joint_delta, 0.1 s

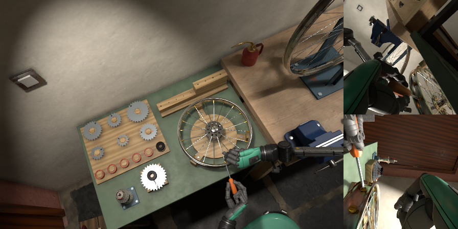R joints 60 49 -83 99 15 9 -10, 553 -23 148, 83 36 -42, -24 92 31, 0, tips 21 44 80, 17 48 124, 6 44 75, -10 40 66, -23 39 60. L joints 19 41 -63 94 25 33 -85, 445 16 60, 93 -33 18, 33 94 -2, 11, tips 16 -32 124, 24 -59 125, 6 -57 125, -10 -43 56, -22 -42 50. Torso joints 331. Base. Camera 387 207 1181, 39 -13 -91, -54 -83 -11

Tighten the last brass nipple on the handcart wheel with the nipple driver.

R500500500500500500500500t500500500i500500500m500500500r500500501l500500500 L431505589608457261327489t503479493i497515494m500506497r500500500l500500500 B500500500
